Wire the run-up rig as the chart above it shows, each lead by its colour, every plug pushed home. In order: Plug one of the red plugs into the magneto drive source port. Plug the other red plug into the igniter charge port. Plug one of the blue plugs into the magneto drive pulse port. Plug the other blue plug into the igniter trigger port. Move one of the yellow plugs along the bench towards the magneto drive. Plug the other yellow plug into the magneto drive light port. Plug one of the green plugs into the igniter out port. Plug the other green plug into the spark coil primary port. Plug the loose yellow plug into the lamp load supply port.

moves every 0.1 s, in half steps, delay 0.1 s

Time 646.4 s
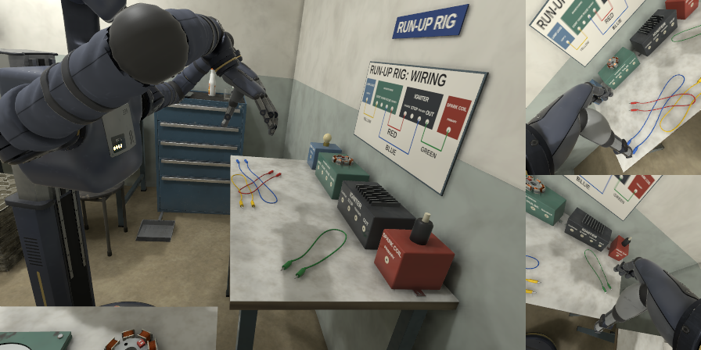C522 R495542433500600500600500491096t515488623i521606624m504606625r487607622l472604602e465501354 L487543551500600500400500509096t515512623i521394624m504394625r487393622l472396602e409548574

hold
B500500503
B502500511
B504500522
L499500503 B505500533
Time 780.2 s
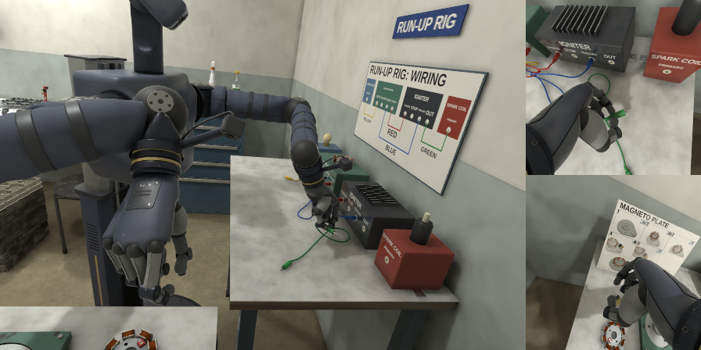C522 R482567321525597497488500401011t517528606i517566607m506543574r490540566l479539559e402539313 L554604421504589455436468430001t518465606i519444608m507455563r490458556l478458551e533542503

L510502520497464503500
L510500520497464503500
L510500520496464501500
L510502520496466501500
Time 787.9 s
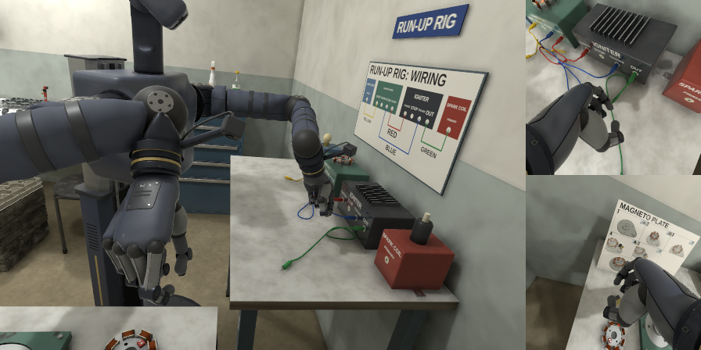C522 R482567321525597497488500401011t517528606i517566607m506543574r490540566l479539559e402539313 L555599428515589457453468418011t518472606i518434608m507456574r490460566l478461560e533540506

L487502488505534496500
L487504488505534496500
L486504486505534496500
L486504486505534496500
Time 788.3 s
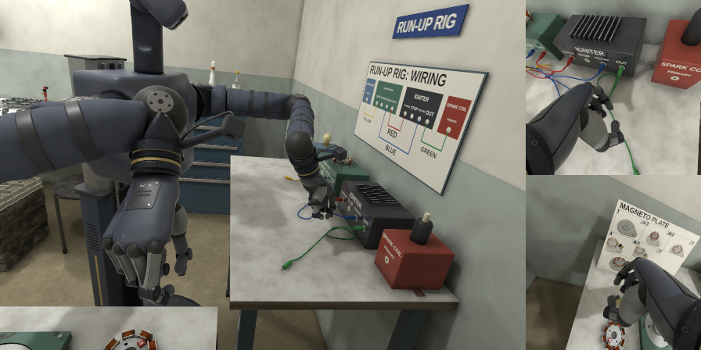C522 R482567321525597497488500401011t517528606i517566607m506543574r490540566l479539559e402539313 L552600425507590458432473431011t518472606i518434608m507456574r490460566l478461560e533539506

L486504486502534495500
L487504488502532495500
L487502488502532495500
L489502487502534495500
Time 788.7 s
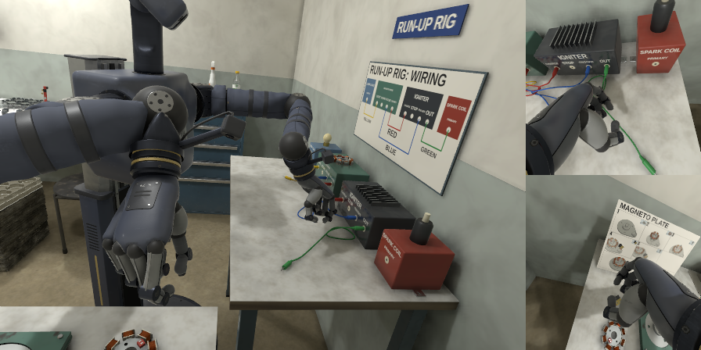C522 R482567321525597497488500401011t517528606i517566607m506543574r490540566l479539559e402539313 L548601422500592460416478450011t518472606i518434608m507456574r490460566l478461560e533539507

L489504487502534493500
L487504488502534493500
L486504486502534493500
L486504486500534494500
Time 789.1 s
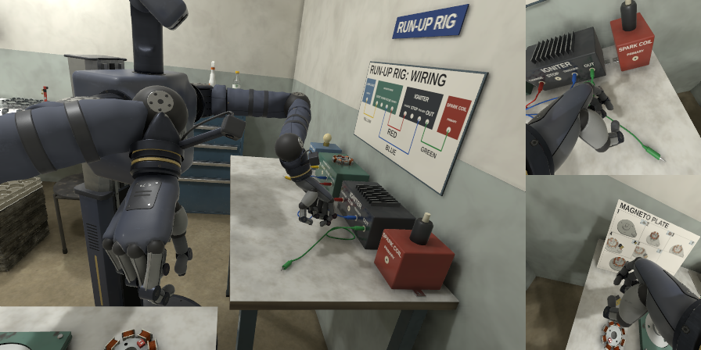C522 R482567321525597497488500401011t517528606i517566607m506543574r490540566l479539559e402539313 L545601419494592462405483474011t518472606i518434608m507456574r490460566l478461560e533539509

L487504488500532494500
L487504488500532494500
L486504486500534494500e498494507
L486504486498534494500
